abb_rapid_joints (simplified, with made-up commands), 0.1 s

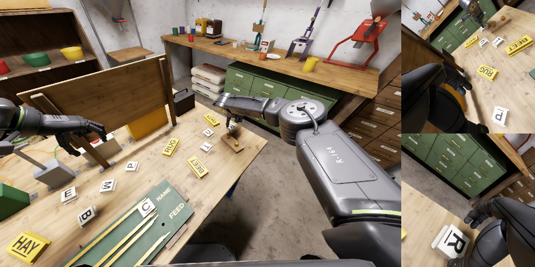R joints 90 15 -116 54 67 -74 104, 680 -195 41, 0 -1 -100, 57 -82 0, 56, tips 13 5 104, 20 73 105, 5 74 105, -8 34 55, -18 33 50. L joints 83 95 -63 130 105 -67 -4, 381 303 241, 1 0 -100, -77 64 0, 56, tips 13 -5 105, 20 -73 105, 5 -74 105, -8 -34 55, -18 -33 50. Torso joints 687. Base. Camera 134 -1 538, 69 -2 -72, -3 -100 0
T_ROB_R: MoveAbsJ [90.0,14.6,-116.1,53.7,67.3,-74.3,103.7], v10, fine, tool0;
T_ROB_R: g_MoveTo 56.0;
T_ROB_R: Set_thumb [12.7,5.1,104.2];
T_ROB_R: Set_index [19.8,73.4,105.2];
T_ROB_R: Set_middle [5.1,73.9,105.3];
T_ROB_R: Set_ring [-8.0,33.7,55.2];
T_ROB_R: Set_little [-18.0,33.1,50.2];
T_ROB_L: MoveAbsJ [82.8,95.4,-63.4,130.4,105.1,-67.0,-3.5], v10, fine, tool0;
T_ROB_L: g_MoveTo 56.0;
T_ROB_L: Set_thumb [12.5,-5.0,104.6];
T_ROB_L: Set_index [19.6,-73.4,105.4];
T_ROB_L: Set_middle [5.2,-73.7,105.1];
T_ROB_L: Set_ring [-8.5,-33.6,55.2];
T_ROB_L: Set_little [-17.6,-33.1,49.8];
Set_torso [687.4];
Set_base [0.0,0.0,0.0];

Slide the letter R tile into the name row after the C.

T_ROB_R: MoveAbsJ [87.7,13.4,-116.1,50.9,66.7,-73.4,104.3], v150, fine, tool0;
T_ROB_R: g_MoveTo 46.3;
T_ROB_R: Set_thumb [12.7,11.1,104.2];
T_ROB_R: Set_index [19.8,68.4,105.3];
T_ROB_R: Set_middle [5.1,68.9,105.3];
T_ROB_R: Set_ring [-8.1,34.2,54.5];
T_ROB_R: Set_little [-17.8,32.8,49.6];
T_ROB_L: g_MoveTo 56.1;
T_ROB_L: Set_thumb [12.6,-4.4,104.7];
T_ROB_L: Set_index [19.6,-73.6,105.4];
T_ROB_L: Set_middle [5.1,-74.6,105.1];
T_ROB_L: Set_ring [-8.6,-33.8,54.4];
T_ROB_L: Set_little [-17.9,-33.1,49.6];
Set_base [0.0,-0.2,0.0];
